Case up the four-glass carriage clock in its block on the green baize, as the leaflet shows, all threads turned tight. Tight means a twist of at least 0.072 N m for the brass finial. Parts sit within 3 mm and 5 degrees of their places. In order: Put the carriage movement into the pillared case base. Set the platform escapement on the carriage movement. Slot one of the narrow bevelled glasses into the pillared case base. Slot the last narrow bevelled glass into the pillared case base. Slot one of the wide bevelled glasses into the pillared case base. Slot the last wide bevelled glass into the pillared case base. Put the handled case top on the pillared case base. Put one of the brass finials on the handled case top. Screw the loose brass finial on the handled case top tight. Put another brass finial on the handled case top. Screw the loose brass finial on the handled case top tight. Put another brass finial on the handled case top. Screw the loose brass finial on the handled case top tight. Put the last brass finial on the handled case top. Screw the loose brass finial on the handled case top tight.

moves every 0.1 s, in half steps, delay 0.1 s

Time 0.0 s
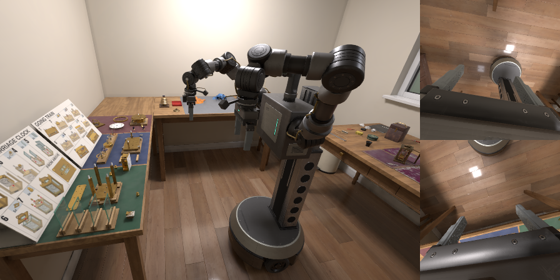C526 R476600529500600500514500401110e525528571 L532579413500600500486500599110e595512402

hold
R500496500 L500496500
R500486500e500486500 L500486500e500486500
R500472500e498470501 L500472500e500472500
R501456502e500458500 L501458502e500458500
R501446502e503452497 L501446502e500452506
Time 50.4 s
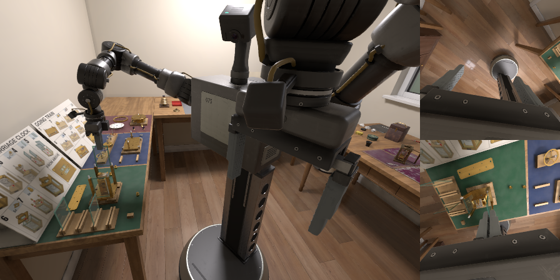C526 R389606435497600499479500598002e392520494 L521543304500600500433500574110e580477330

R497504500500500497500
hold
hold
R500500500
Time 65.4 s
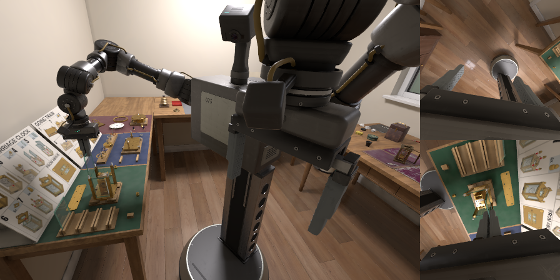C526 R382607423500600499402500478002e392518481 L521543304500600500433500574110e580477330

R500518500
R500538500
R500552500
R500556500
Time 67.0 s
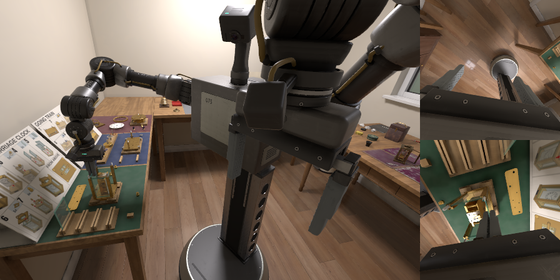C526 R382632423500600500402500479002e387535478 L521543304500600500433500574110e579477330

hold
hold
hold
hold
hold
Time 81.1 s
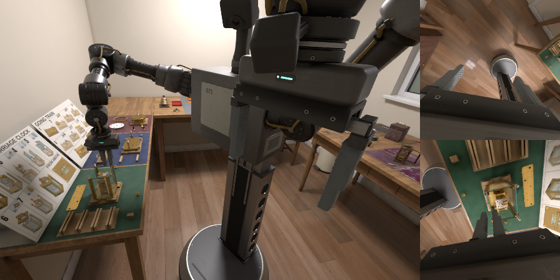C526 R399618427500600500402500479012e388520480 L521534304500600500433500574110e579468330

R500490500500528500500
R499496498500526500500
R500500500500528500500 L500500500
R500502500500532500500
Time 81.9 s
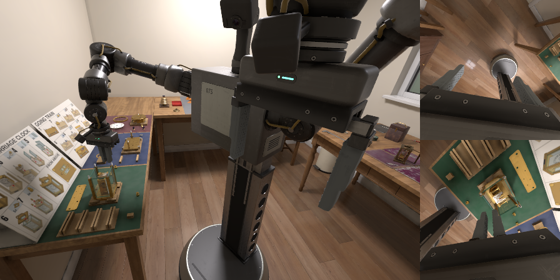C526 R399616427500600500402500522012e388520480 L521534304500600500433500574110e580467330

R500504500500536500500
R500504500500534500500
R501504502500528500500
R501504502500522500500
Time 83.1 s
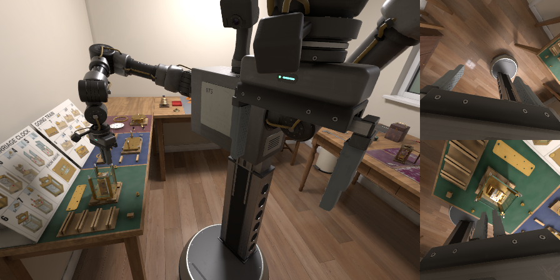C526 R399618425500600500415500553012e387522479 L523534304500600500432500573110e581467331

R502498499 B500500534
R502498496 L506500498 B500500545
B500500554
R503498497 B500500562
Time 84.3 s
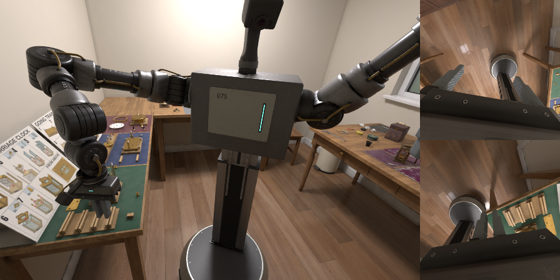C526 R432618353500600500400500498012e393522392 L603534319500600500403500525110e636468373

B500500560
R498500501 B500500550
L497498500 B500500540
R497500503 B500500530
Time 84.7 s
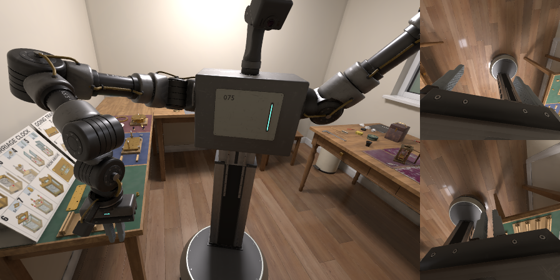C526 R447617339500600500401500483012e401522374 L620534330500600500401500510110e645468386

B500500518
L497500500 B499500508
R496500501 L496500498 B494500508
B486500517
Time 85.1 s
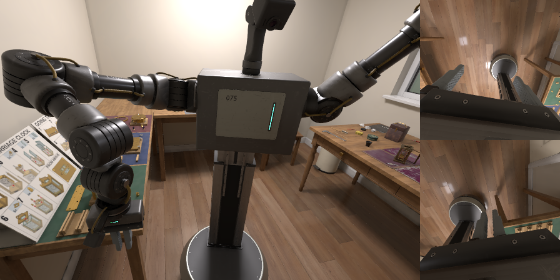C526 R452618335500600500402500479012e406522365 L625534334500600500400500505110e648467393

R501498504 B476499529
L505498512 B467499541
R506494508 B458498551
R504496505 L503498510 B451498559
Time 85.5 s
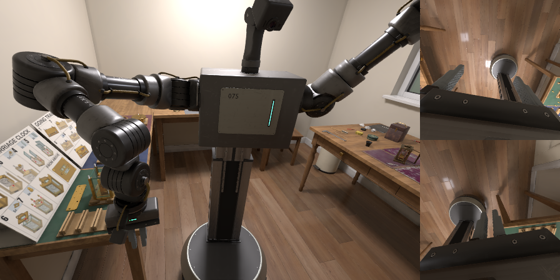C526 R462618339500600501405500469012e412522365 L635534354500600500400500496110e651467411

L500498506 B445497567
R498500501 L498498504 B440496573
B437495578
B436495578
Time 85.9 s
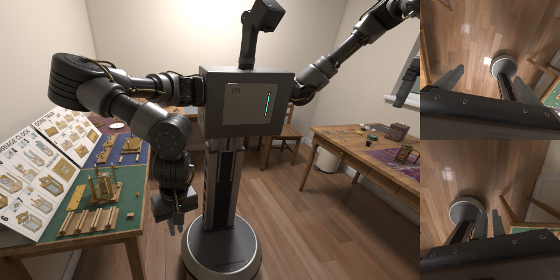C526 R485618350500600501413500450012e430522365 L651535400500600500403500475110e655468458

B436495576
L497498500 B437496574
B439496572
B445496567
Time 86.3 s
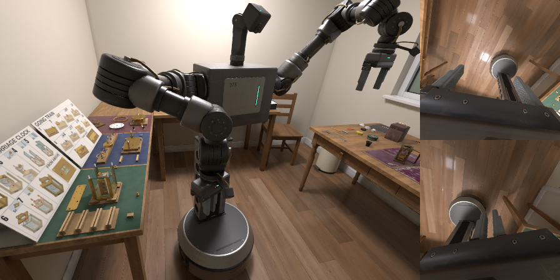C526 R507617368500600500427500432012e450522370 L657534456500600500411500454110e647468513

B451497560
B458498550
L501502492 B466498541
R498502494 B475499531
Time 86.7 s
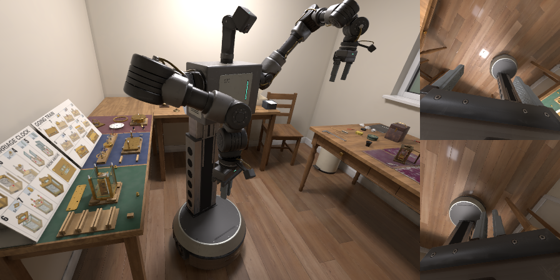C526 R520617385500600500440500420012e464522377 L652534498500600500421500439110e632468554

L501500492 B484499518
B493499507
R499504496 L501500492 B496499498
B494499489
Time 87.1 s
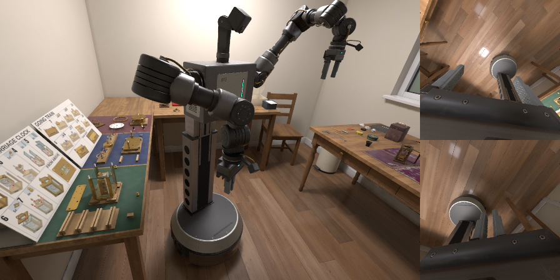C526 R522617390500600500444500417012e468522380 L649534508500600500424500435110e625468567

B489500481
B483500472
L494496505 B477500463
L494498502 B473501454
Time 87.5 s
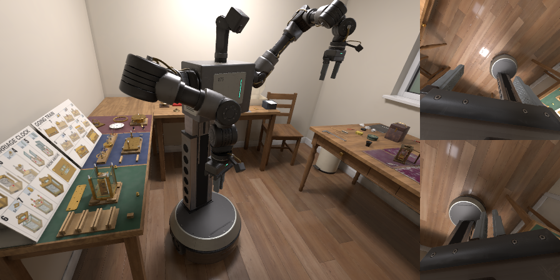C526 R507618394500600500438500422012e453522389 L643534503500600500419500441110e623467563

R497498500 B469501445
R497500500 B465502439
R497500500500502500500 B462502434
L497498503 B458503428
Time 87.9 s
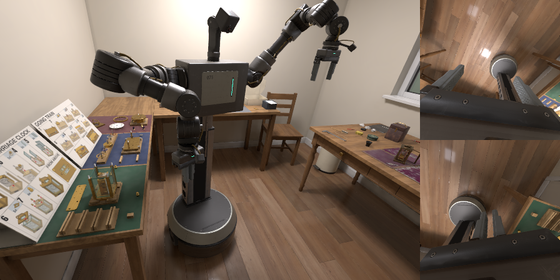C526 R476618408500600501425500434012e421522412 L628535491500600500410500456110e619467555

R498498504 B455503424
B452504421
R500498503 B451504419
B450504417
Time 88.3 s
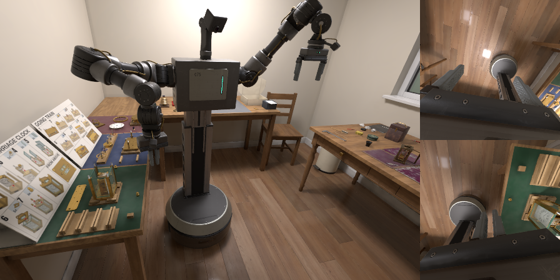C526 R442618432500600501413500450012e394522441 L608534483500600500403500474110e613467548

L503500500 B449504415
B448505414
B448505416
B448505418
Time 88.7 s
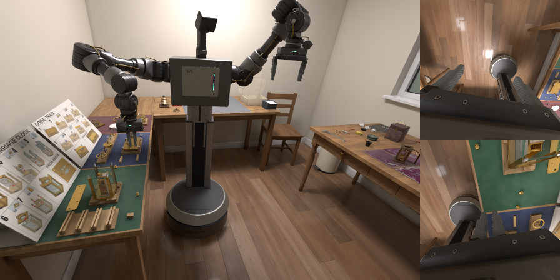C526 R408618470500600501403500474012e364522490 L581534477500600500400500500110e602467540

B451504422
B453504424
B454504426
B457504432
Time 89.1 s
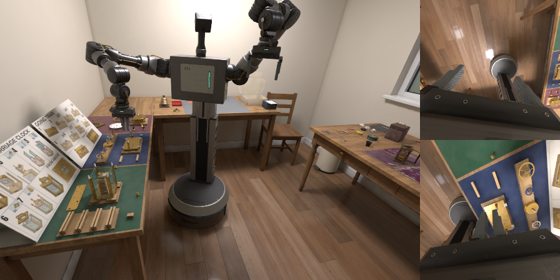C526 R385618513500600500400500498012e347522545 L556534480500600500403500523110e591467535

B460503438
B463503443
R503500497 B467502448
L504502499 B472502456
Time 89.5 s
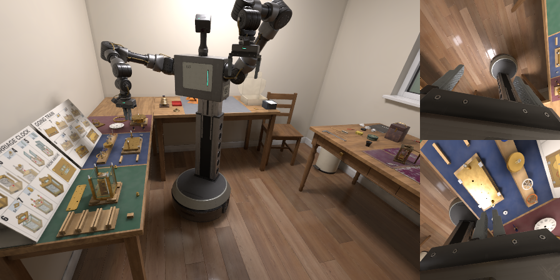C526 R375617555500600500402500518012e344522600 L534534487500600500410500543110e578467533

R502500496 B476502464
B480502469
B486501478
R500500497 L502500499 B492501486
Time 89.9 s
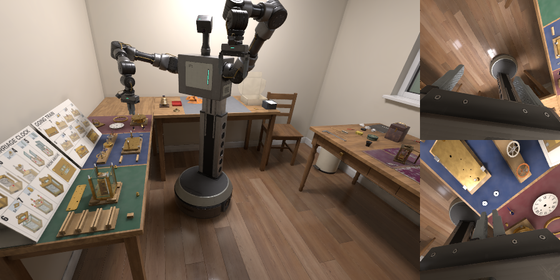C526 R373617573500600500404500527012e346522619 L526534491500600500414500551110e574467533

B496501492
hold
hold
R502500499500498500500
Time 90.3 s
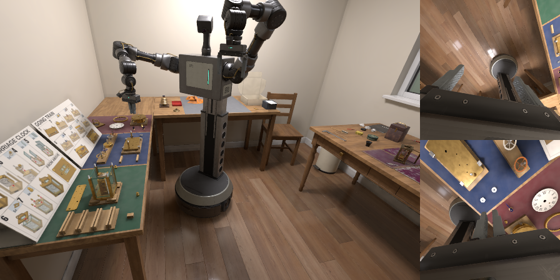C526 R373618575500600500404500528012e348522624 L525534491500600500415500552110e574467533

hold
hold
L501500502
R500500500
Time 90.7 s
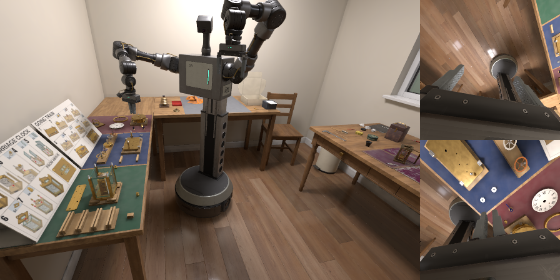C526 R373618576500600500404500528012e348522624 L525534492500600500415500553110e573467533

hold
hold
hold
R477506509500512500518
R450514521500528500500
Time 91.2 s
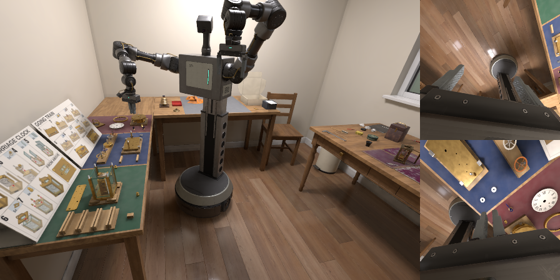C526 R373618576500600500404500528012e347522624 L525534492500600500415500553110e573467533

R421524533500544500500
R401530541500552500500
R393534546500558500500
R393534546500560500500e486526564
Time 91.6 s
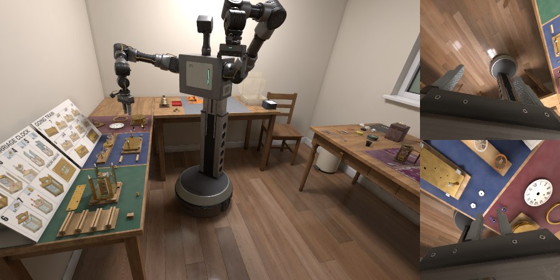C526 R360622581501600500414500552030e344527634 L525534491500600500415500553110e573467533

R391532545501562502500e490522553
R391532545501560502500e494520542
R391532545500560503500
R388534547500560503500
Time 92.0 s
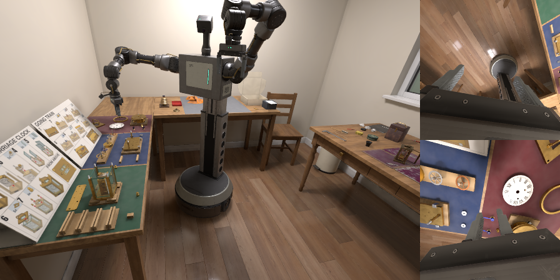C526 R338628591501600501442500582030e342532645 L525534492500600500415500553110e574467533

R388532547498560501500e495540525
R390532546500560500500
R391532545501560502500
R393532541501560502500
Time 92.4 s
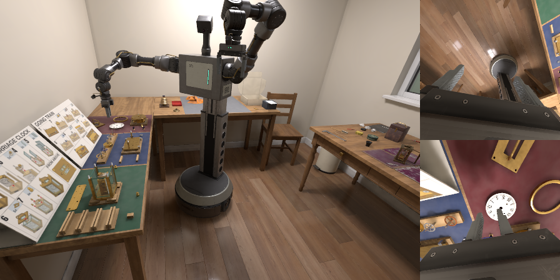C526 R316635601501600500481500598030e341539649 L525534492500600500415500553110e573467533

R396532541500558503500
R400530540500554503500
R413526534501546502500
R431522527500538500500
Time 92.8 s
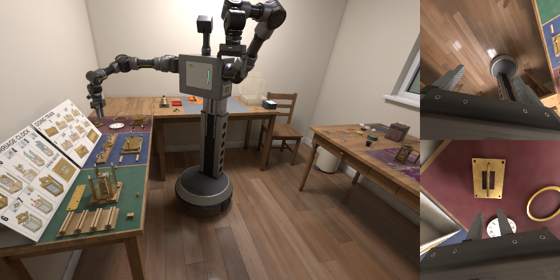C526 R294642611501600500524499597030e342549638 L525534492500600500415500553110e573467533

R453516516500526500500
R469508510500518503500
R484502500
hold
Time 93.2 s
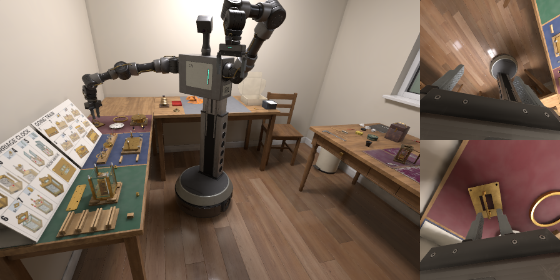C526 R285644614501600500540499592030e344556629 L525534491500600500415500553110e573467533

hold
hold
R500500500
hold
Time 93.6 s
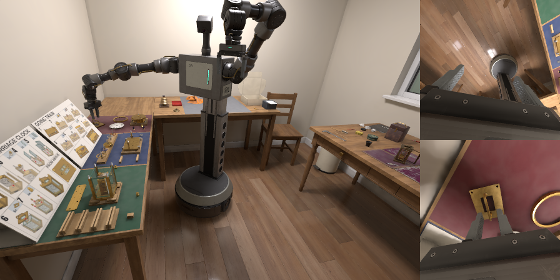C526 R284645614500600500541500591030e345557628 L525534492500600500415500553110e573467533

hold
hold
R494516500
R490532498
R492536496
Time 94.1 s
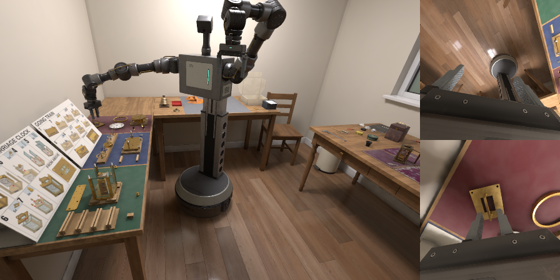C526 R284646614500600500541500591030e346561625 L525534492500600500415500553110e573467533

R496526498
R500514500
hold
hold
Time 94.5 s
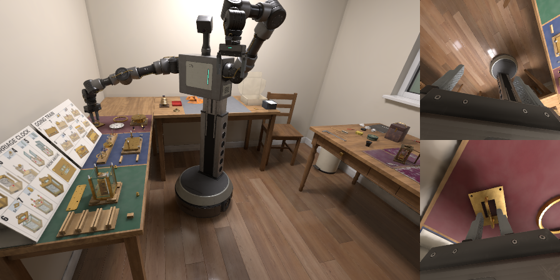C526 R283651614500600500541500591030e347565624 L525534491500600500415500553110e573467533

hold
hold
R500500500500500500470
hold
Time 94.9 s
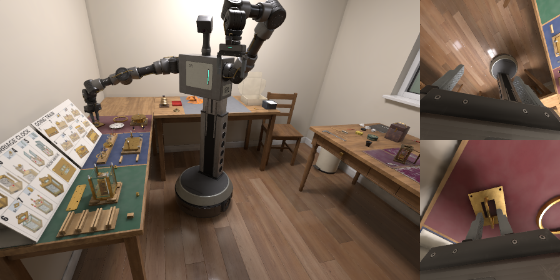C526 R283651614500600500541500591030e347565624 L525534491500600500415500553110e573467533

hold
hold
hold
hold
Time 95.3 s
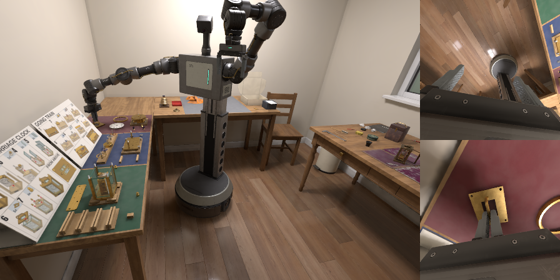C526 R283651614500600500541500591005e347565624 L525534492500600500415500553110e573467533

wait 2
R499474498
R500450497
R505432493500506500500
R521432488499514498500e484434527
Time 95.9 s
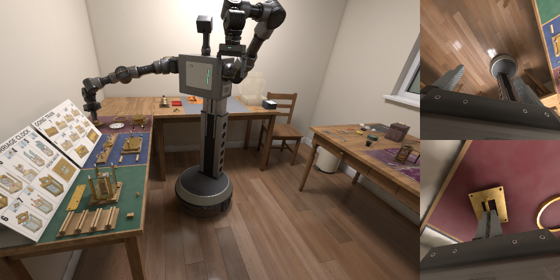C526 R283647613500600500541500591005e346561625 L524534491500600500415500553110e573467533

R541430471499530498500e477418559
R561428454500544500500e479420578
R570426443500552500500e487436566 Le500500500
R573422438499556498500e492440546
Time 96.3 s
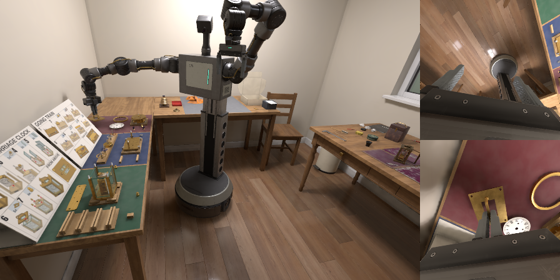C526 R290634608500600500557500582005e343547634 L525534491500600500415500553110e574467533

R576426438499558498500e499444524
R578426437499560498500e504438507
R579428438500560497500e508436494
R577428440500560497500e511434482
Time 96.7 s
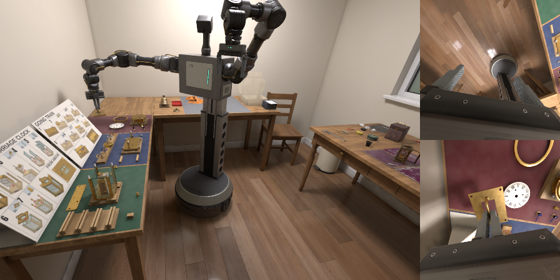C526 R304619596499600500584501554005e342535641 L525534491500600500415500553110e573467533

R576430441502558499500e515436477
R571436445502554499500e516440473
R561444454502546499500e516450476
R547456463499536498500e512466480
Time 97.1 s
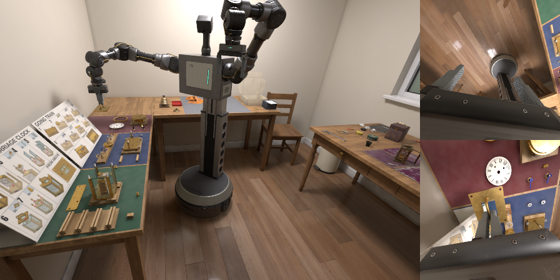C526 R318606584500600500598500518005e344523637 L525534492500600500415500553110e573467533

R533470474499524498500e510476487
R521480485500516500500e508480488
hold
hold
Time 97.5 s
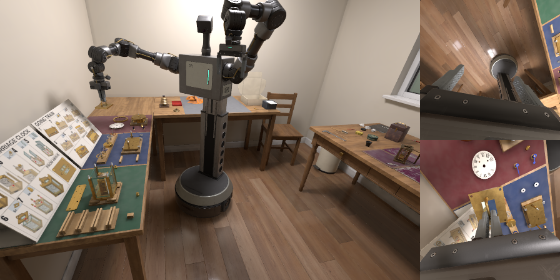C526 R325599579500600500600500499005e347517634 L525534491500600500415500553110e573468533

R502498499
hold
hold
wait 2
B501500506
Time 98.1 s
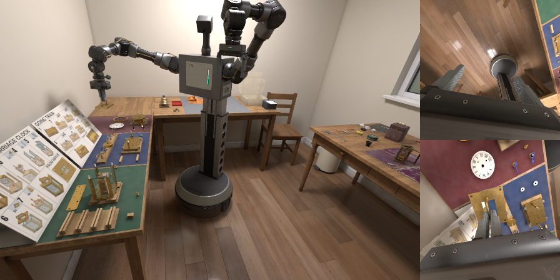C526 R326599578500600500600500498005e347517634 L525534491500600500415500553110e573467533

B502500515
B503500526
L506502498 B504500536
R505496496 B506500546
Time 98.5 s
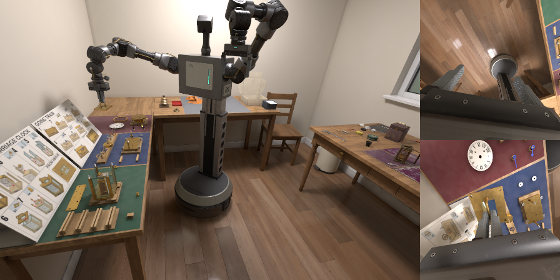C526 R328599567500600500600500504005e346517626 L532534493500600500412500547110e577467536

B507500554
B508500560
R502498499 L503500500 B508501566
B509501574
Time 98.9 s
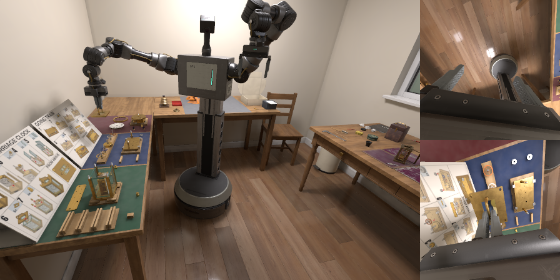C526 R341599535500600500598500521005e348517598 L555534497500600500405500531110e591468547

B509501576
R504496499 B509501577
B509501578
B509501578
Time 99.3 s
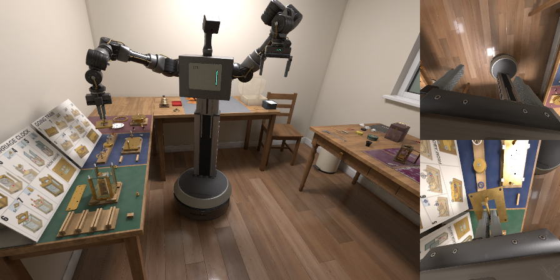C526 R366599496500600500590500543005e358517560 L583534509500600500400500508110e606468566

B509501574
B508501570
B507501564
B506501556
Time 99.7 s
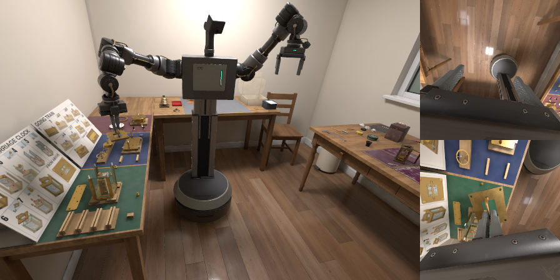C526 R397599466500600500579500562005e376517526 L605534526500600500401500487110e616468587

R497496503 B505501549
B504501539
R497498503 L497498500 B503501528
B501501518
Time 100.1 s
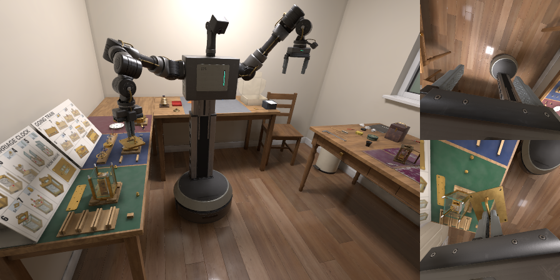C526 R419599451499600500569500572005e393517504 L618534539500600500404500473110e620468603

R494498502 L496500498 B501501506
B507501494
B519500479
B531500461
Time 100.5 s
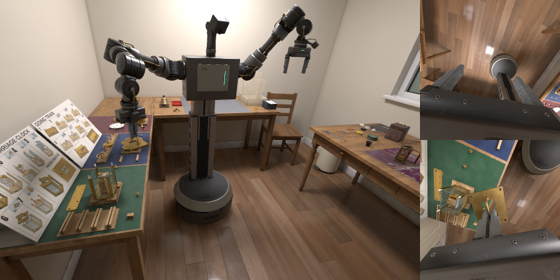C526 R420598450500600500569500573005e394517502 L618534539500600500404500472110e621468603

R501506492 L503504485 B541498443
R498506491502502499500 B551497430
R492504496 L492500491 B558495423
B563494418
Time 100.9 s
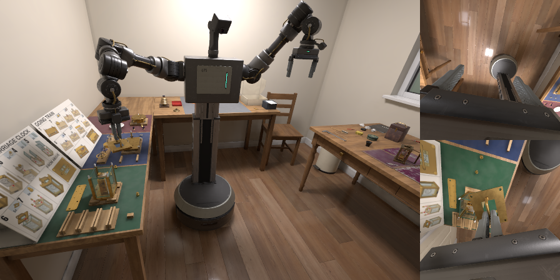C526 R401599444500600500579500561005e384517500 L611534502500600500401500487110e622467572

R494500502 B565494417
L498498501 B566494419
B564494422
L500500500 B559494429
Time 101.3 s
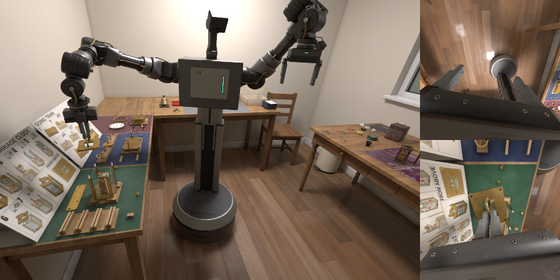C526 R369599444500600500591500541005e365517503 L586534452500600500401500510110e613467517

B553495437
R500498503 B544496450
L503496510 B535496462
B523497477
